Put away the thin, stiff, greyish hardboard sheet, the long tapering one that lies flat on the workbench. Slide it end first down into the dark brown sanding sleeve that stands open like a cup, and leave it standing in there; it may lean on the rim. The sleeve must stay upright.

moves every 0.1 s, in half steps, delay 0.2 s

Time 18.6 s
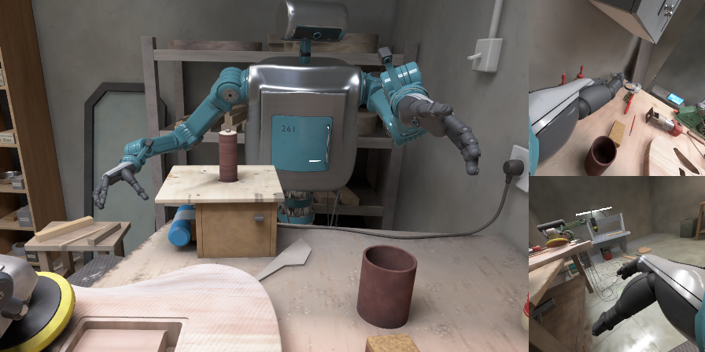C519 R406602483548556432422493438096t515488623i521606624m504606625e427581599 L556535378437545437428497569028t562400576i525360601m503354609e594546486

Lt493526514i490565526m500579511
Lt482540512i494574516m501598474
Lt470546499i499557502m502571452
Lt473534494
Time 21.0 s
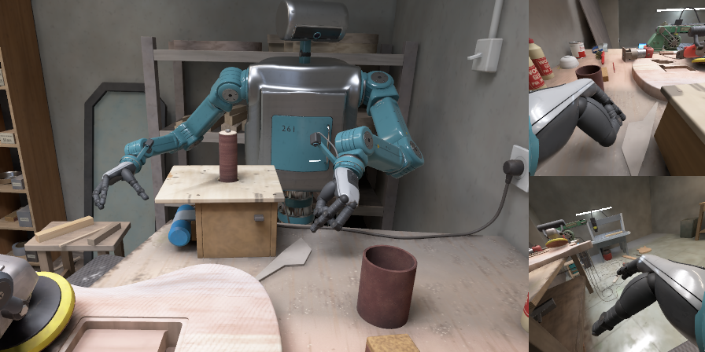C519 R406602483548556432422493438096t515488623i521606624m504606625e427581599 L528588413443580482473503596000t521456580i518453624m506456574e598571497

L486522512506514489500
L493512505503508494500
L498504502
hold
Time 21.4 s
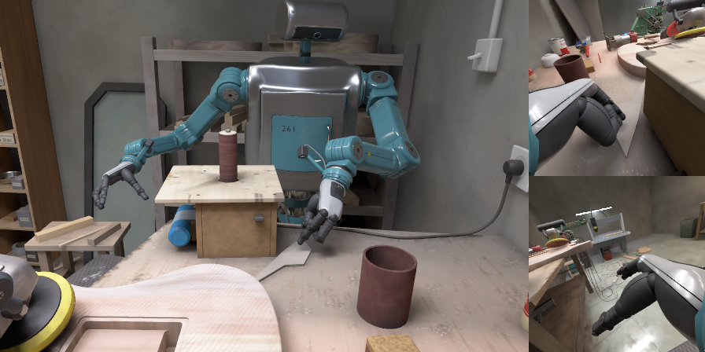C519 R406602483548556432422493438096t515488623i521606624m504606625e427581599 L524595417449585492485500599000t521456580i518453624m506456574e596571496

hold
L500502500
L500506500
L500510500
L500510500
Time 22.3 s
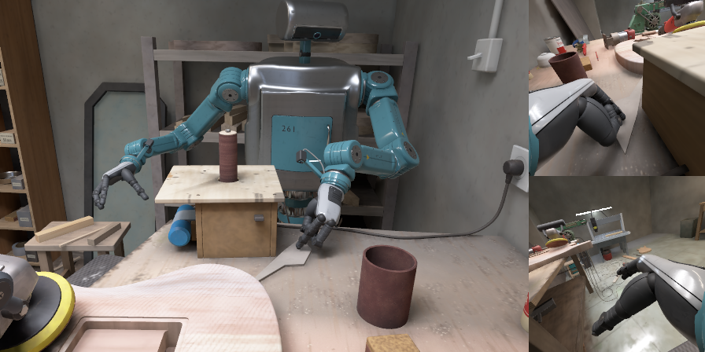C519 R406602483548556432422493438096t515488623i521606624m504606625e427581599 L524597417449586492485500599000t521456580i518453624m506456574e596571496

L500500500
hold
hold
hold
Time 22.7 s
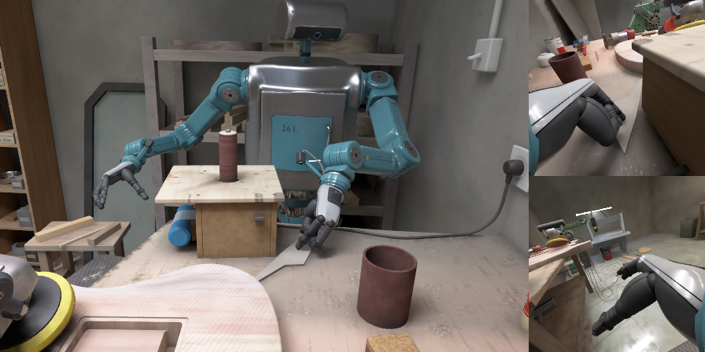C519 R406602483548556432422493438096t515488623i521606624m504606625e427581599 L524597417449586492485500599000t521456580i518454624m506456574e596571496

hold
Li500498501
L506500501
L516502500
L528504500
L539504497
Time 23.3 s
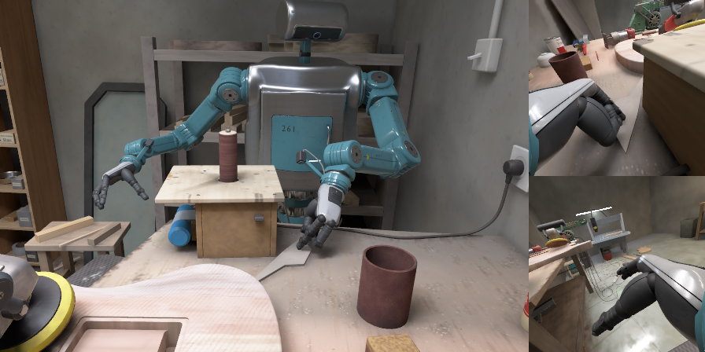C519 R406602483548556432422493438096t515488623i521606624m504606625e427581599 L525597417449586492485500599000t521456580i518453624m506456574e597571497

L547504497i499498501
L553504497
L555502498
L555500498i500499500
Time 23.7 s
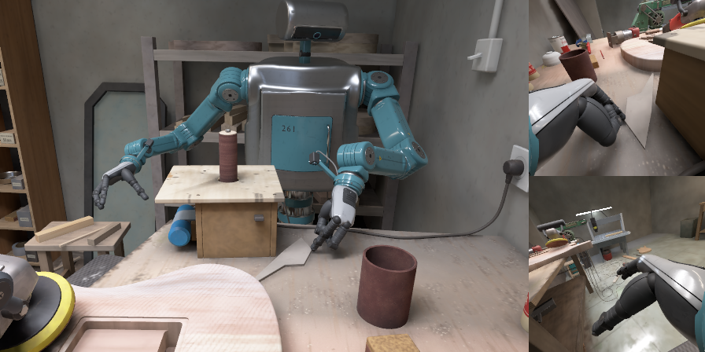C519 R406602483548556432422493438096t515488623i521606624m504606625e427581599 L534598417450586492485500599000t521456580i517452624m506456574e604572498

L557502496
L557504496
L555504498i500498501
L551502497i500498501
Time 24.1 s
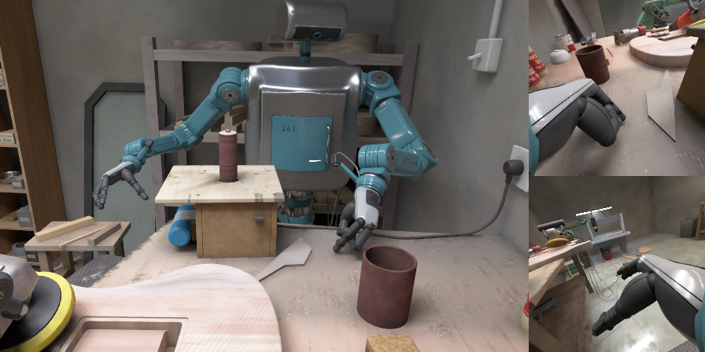C519 R406602483548556432422493438096t515488623i521606624m504606625e427581599 L546598416450586492485500599000t521456580i518454624m506456574e612573500

L545504498
L539504497
L529502498
Li499499500
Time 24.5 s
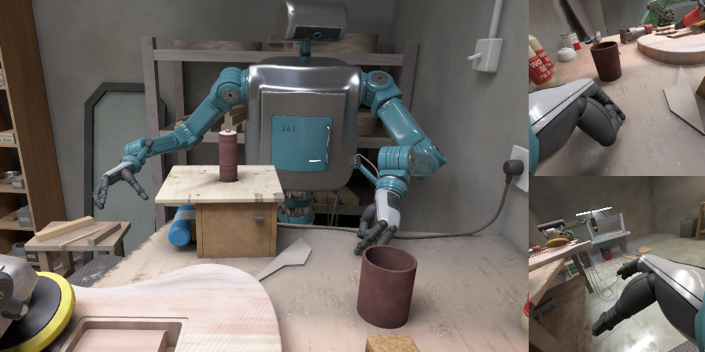C519 R406602483548556432422493438096t515488623i521606624m504606625e427581599 L555599416449586492485500599000t521456580i518453624m506456574e617573502

hold
hold
L488492502500502500500i500501500
L473480502i499500500
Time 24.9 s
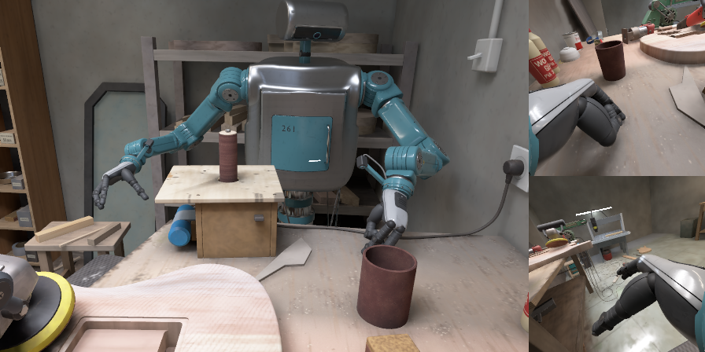C519 R406602483548556432422493438096t515488623i521606624m504606625e427581599 L557599416449586492485500599000t521456580i517452624m506456574e620572503

L453474503500504502500
L439476505502506502500i500499500
L424484506501508504500i500498501
L415488504499508504500i500498501
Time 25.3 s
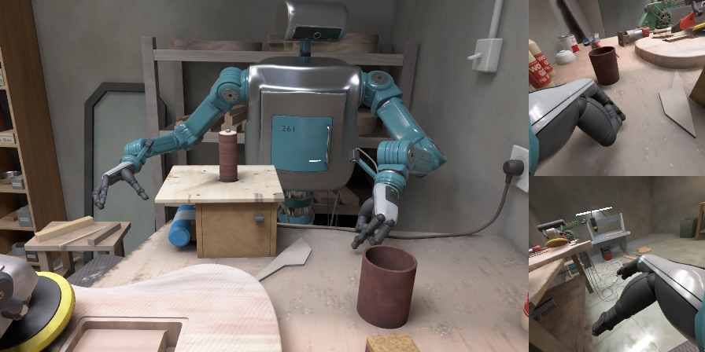C519 R406602483548556432422493438096t515488623i521606624m504606625e427581599 L551595417449585493487500599000t521456580i517454624m506456574e617572501

L408496507499508504500
L410500508499508504500
L418504507499506504500e449494489
L431508504500506502500
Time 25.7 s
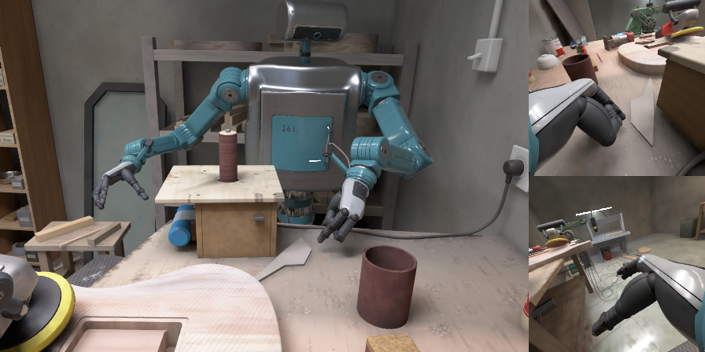C519 R406602483548556432422493438096t515488623i521606624m504606625e427581599 L530593418446584497494499600000t521456580i518452625m506456574e603571497

L445514504500504502500
L459516504500504502500
L479512503
hold
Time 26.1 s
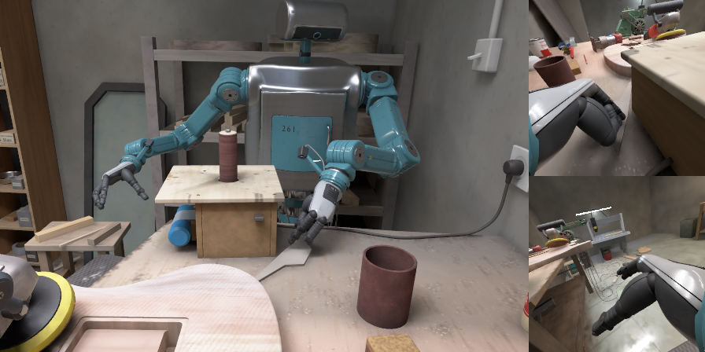C519 R406602483548556432422493438096t515488623i521606624m504606625e427581599 L519595419444583499497499600000t521456580i517452625m506456574e596570496

L500500500
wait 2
L500502500
L500508500
L500510500
L500508500
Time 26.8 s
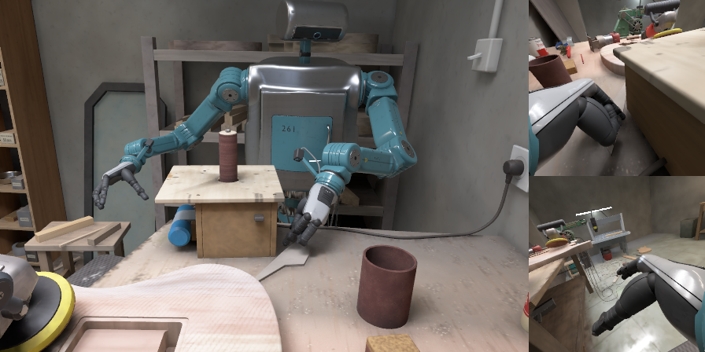C519 R406602483548556432422493438096t515488623i521606624m504606625e427581599 L517596419444583499498499600000t521456580i517452625m506456574e594571496

hold
hold
L500502500
hold
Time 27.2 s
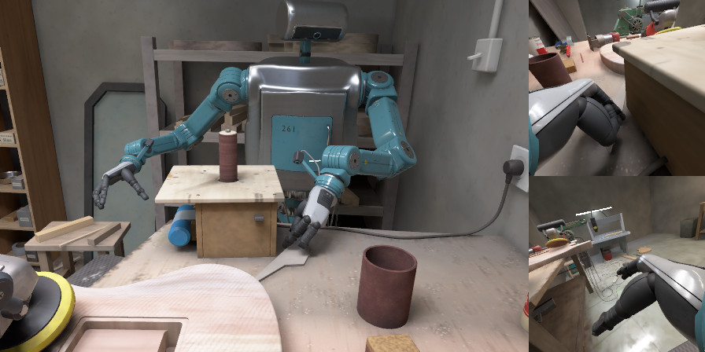C519 R406602483548556432422493438096t515488623i521606624m504606625e427581599 L517598419444583499498499600000t521456580i517452624m506456574e593571496

Li499500500
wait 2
L502502500
L504502499
L508502499
L512502498
L516502498i499499500
L518500499
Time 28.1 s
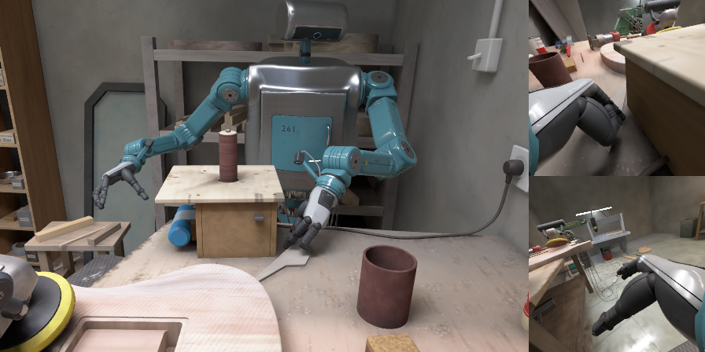C519 R406602483548556432422493438096t515488623i521606624m504606625e427581599 L518598419444583499498499600000t521456580i517453624m506456574e594571496

L520500499
hold
Li499497501
L500500500
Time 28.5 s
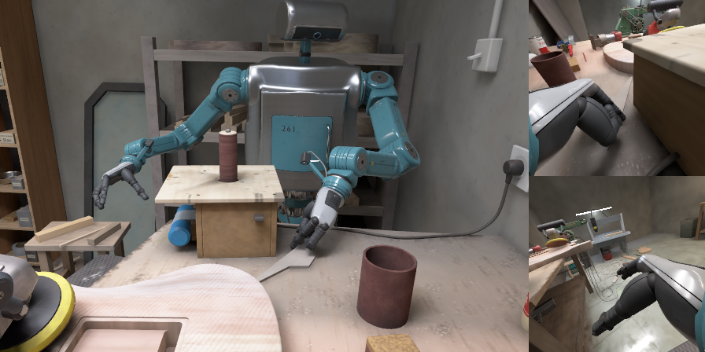C519 R406602483548556432422493438096t515488623i521606624m504606625e427581599 L522598419444583499498499600000t521456580i518454624m506456574e597572497

hold
L502502498498502500500i499497501
L504502499490512499500
L508502499482520497500
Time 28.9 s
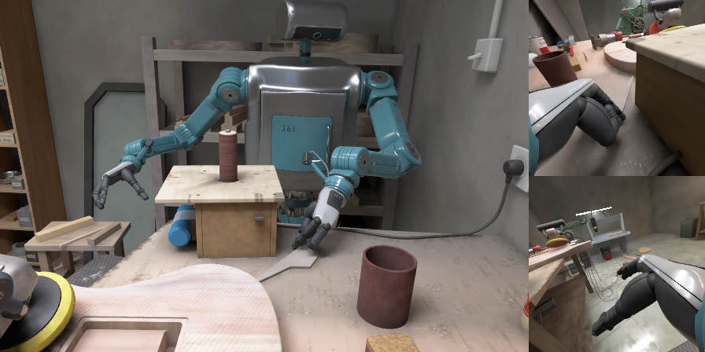C519 R406602483548556432422493438096t515488623i521606624m504606625e427581599 L522598419444583499498499600000t521456580i517453624m506456574e597572497

L513502496476524499500
L517500494476526499500
L523500493478526499500
L527500494480522497500
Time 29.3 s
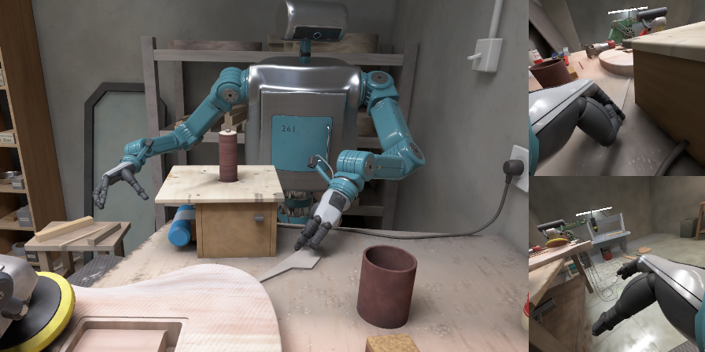C519 R406602483548556432422493438096t515488623i521606624m504606625e427581599 L523598418445583497510511599000t521456580i517451625m506456574e601573498

L525500493484518498500
L521500495490512499500i500501500
L512498498496506499500
hold
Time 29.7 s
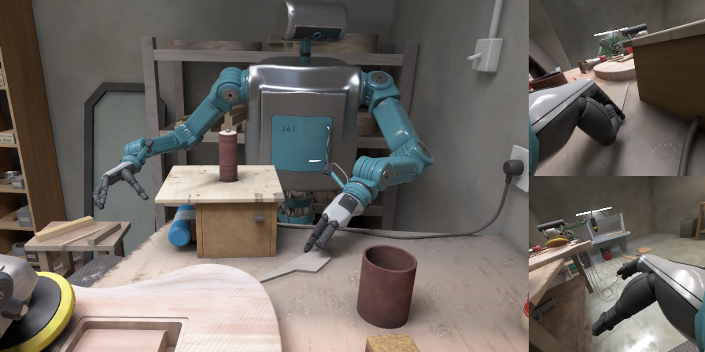C519 R406602483548556432422493438096t515488623i521606624m504606625e427581599 L529599417446584493527525593000t521456580i517451625m506456574e608572499

L500500500
hold
L500500498
L507500495
L515500492i500501500
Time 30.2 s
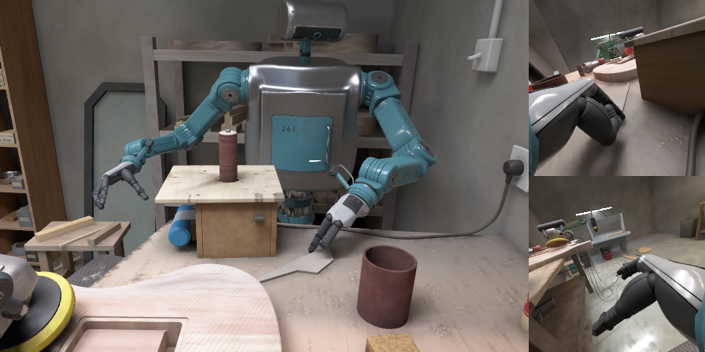C519 R406602483548556432422493438096t515488623i521606624m504606625e427581599 L530598416446584493529526592000t521456580i517452625m506456574e608572498

L522500489
L526500486
L529502482
L531502478i500499500
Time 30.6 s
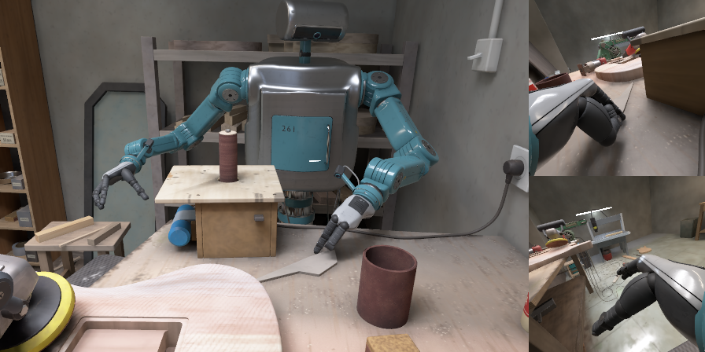C519 R406602483548556432422493438096t515488623i521606624m504606625e427581599 L534598414446584493529526592000t521456580i517454624m506456574e610571498

L532500476i500498501
L530500476
L528500474i500498501
L526500473i499498501
